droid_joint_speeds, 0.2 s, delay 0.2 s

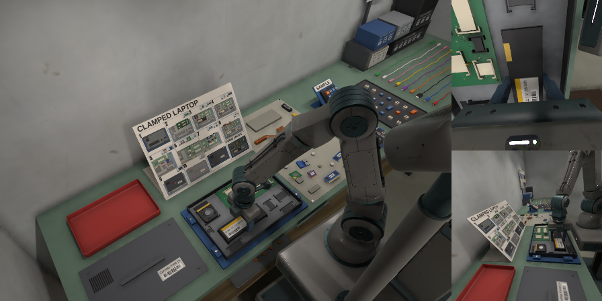R joints -31 14 16 132 -7 35 139, 311 252 36, 0 0 -100, -100 -6 0, 57. Torso joints 440. Base. Camera -131 597 986, 58 -37 -73, -56 -83 -2

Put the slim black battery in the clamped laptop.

[0.00, 0.00, 0.00, 0.00, 0.00, 0.00, 0.00, 0.39, 0.002, 0.000, 0.000, 0.00]
